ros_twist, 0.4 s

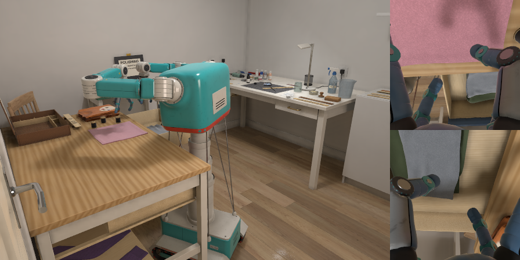R 447 -146 905, 1 0 -100, 94 34 1, 52, tips 0 -32 123, 96 0 108, 0 33 123, -96 0 108. L 420 106 924, 0 0 -100, 98 20 0, 52, tips 0 33 123, 92 0 112, 0 -33 123, -95 0 110. Base. Camera -637 1358 1383, 41 -84 -35, -90 -43 -2

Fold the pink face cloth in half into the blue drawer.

right_twist: {linear: {x: -0.051, y: 0.185, z: -0.007}, angular: {x: 0.01, y: 0.00, z: -0.65}}
right_gripper: {position: 0.052}
right_thumb: {thumb_x: 0.000, thumb_y: 0.000, thumb_z: 0.000}
right_index: {index_x: 0.000, index_y: 0.000, index_z: 0.000}
right_middle: {middle_x: 0.000, middle_y: 0.000, middle_z: 0.000}
right_ring: {ring_x: 0.000, ring_y: 0.000, ring_z: 0.000}
left_twist: {linear: {x: 0.049, y: 0.133, z: -0.027}, angular: {x: -0.01, y: -0.01, z: -0.55}}
left_gripper: {position: 0.052}
left_thumb: {thumb_x: 0.000, thumb_y: 0.000, thumb_z: 0.000}
left_index: {index_x: 0.000, index_y: 0.000, index_z: 0.000}
left_middle: {middle_x: 0.000, middle_y: 0.000, middle_z: 0.000}
left_ring: {ring_x: 0.000, ring_y: 0.000, ring_z: 0.000}
cmd_vel: {linear: {x: 0.000, y: 0.000}, angular: {z: 0.000}}
